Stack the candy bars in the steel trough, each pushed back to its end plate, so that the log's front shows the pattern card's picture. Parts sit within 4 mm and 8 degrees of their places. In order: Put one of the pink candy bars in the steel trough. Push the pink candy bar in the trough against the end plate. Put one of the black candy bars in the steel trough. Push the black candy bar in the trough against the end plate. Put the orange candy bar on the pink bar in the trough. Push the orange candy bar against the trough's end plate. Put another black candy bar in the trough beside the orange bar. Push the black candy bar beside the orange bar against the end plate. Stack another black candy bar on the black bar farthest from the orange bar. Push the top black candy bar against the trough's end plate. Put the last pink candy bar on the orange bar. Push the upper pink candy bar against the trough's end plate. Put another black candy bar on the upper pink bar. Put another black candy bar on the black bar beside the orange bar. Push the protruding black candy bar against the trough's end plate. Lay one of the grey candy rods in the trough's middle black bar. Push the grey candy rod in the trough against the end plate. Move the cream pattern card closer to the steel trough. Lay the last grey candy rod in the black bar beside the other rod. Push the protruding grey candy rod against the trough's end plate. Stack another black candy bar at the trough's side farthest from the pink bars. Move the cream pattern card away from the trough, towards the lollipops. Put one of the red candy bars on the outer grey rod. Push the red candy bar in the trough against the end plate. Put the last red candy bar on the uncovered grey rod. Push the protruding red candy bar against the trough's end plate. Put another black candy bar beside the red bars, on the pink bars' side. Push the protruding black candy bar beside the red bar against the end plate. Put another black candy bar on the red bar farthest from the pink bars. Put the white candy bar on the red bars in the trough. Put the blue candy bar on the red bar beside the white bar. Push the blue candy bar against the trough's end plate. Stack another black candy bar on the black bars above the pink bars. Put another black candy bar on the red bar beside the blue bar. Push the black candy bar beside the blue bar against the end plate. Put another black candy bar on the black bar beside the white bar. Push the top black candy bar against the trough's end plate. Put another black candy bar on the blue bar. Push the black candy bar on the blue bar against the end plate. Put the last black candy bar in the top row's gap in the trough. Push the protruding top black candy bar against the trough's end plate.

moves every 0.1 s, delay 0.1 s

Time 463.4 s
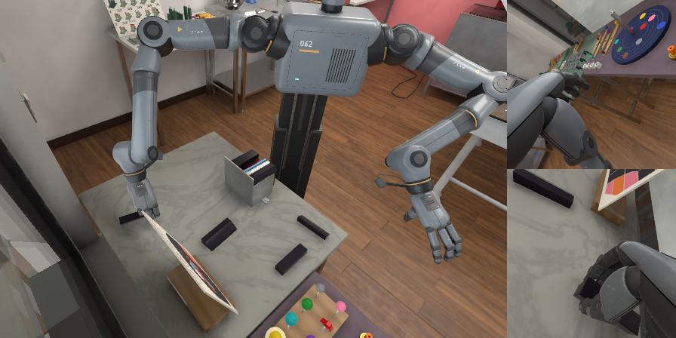C543 R427699406489598518548521415020t516529623i525566624m506566624r487542557e434579471 L626661362529595490480516597096t517526616i530382616m506380616r481380613e678592442

R530497502500481500500
R530496502500482500500e500496498
R531495502500482500500e500494496
R532493503500481500500
R533490504500481500500
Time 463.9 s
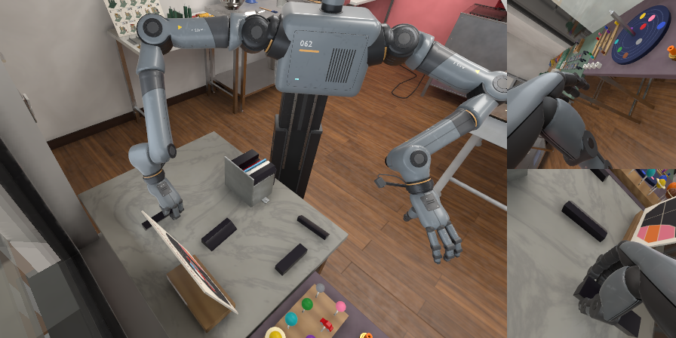C543 R443697406484598513575521437020t517529623i525566624m506566624r486543556e434577470 L626661362529595490480516597096t517526616i530382616m506380616r481380613e678592442

R534488505500482500500
R534486506500483500500
R535486507500484499500
R532487506500487499500
R527489506501490500500
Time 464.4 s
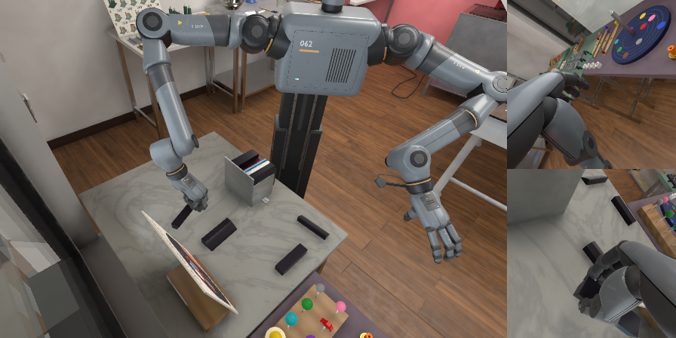C543 R462690409481598507591520465020t517529623i525566624m506566624r486543556e434574470 L626661362529595490480516597096t517526616i530382616m506380616r481380613e678592442

R516493504500494500500
hold
R500500500
hold
B500500499
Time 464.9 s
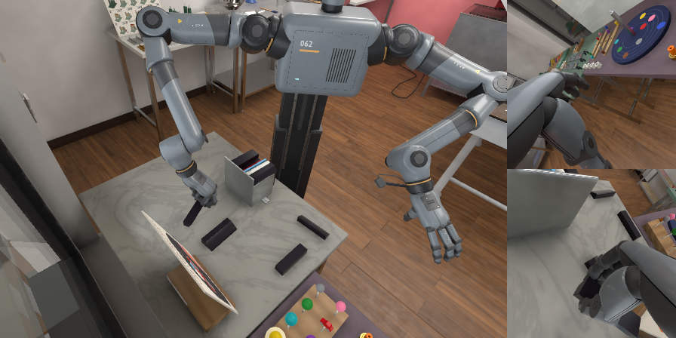C543 R468688411480598506594520472020t517529623i525566624m506566624r486543556e434573471 L626661362529595490480516597096t517526616i530382616m506380616r481380613e678592442

B496500493
B489500480
B482501463
R498498505 L498497504 B475501449
B470502439
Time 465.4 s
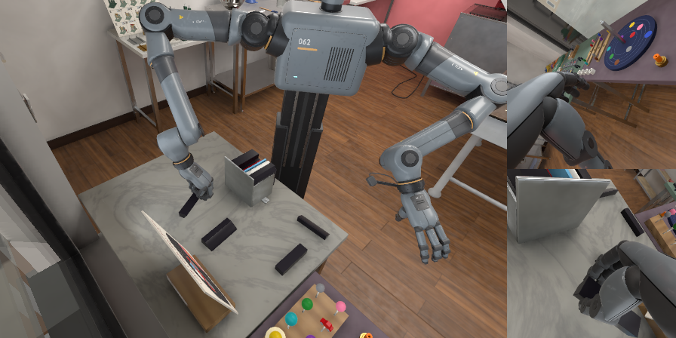C543 R462688422481598508591521465020t517529623i525566624m506566624r486543556e433573481 L616662363528595489487515598096t517526616i530382616m506380616r481380613e675592440

L498498503 B466502433
B463503428
R501499500 B462503427
L501500500 B464503429
B466503435
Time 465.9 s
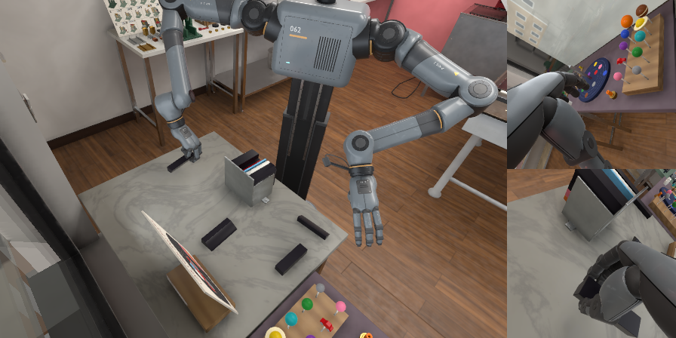C543 R448688472484598512579520442020t517529623i525566624m506566624r486543556e435573534 L581661373524595481514516598096t517526616i530382616m506380616r481380613e658592432

B470502444
L501500499 B475502455
R501500497 B481501467
L502502497 B489501480
R501500497t503527490m500486494 B496501493
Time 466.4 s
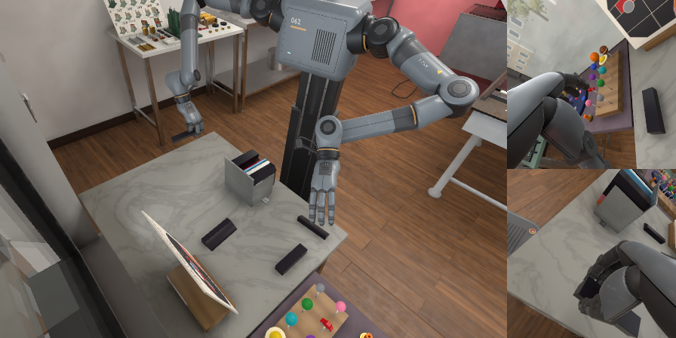C543 R447688508486598514567520428020t517529623i525566624m506565624r486543556e447573575 L559661387520595477531516594096t517526616i530382616m506380616r481380613e644592429

R500500496 L501502497
hold
hold
hold
R502499501 B500500500
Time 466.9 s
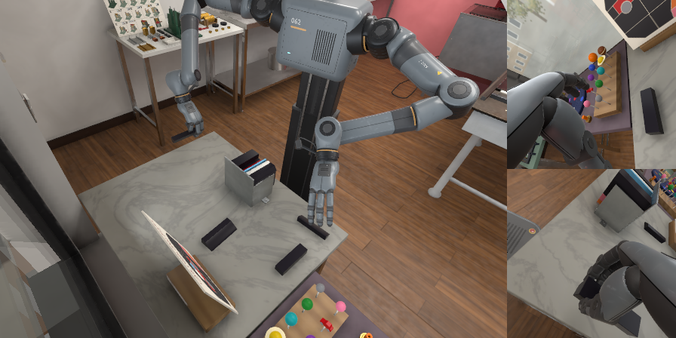C543 R447688508486598515567520428020t517529623i525566624m506566624r486543556e448573577 L559661386520595477532516593096t517526616i530382616m506380616r481380613e644592429

R510497500
R519495497
R524494494
R528494490
R531494486
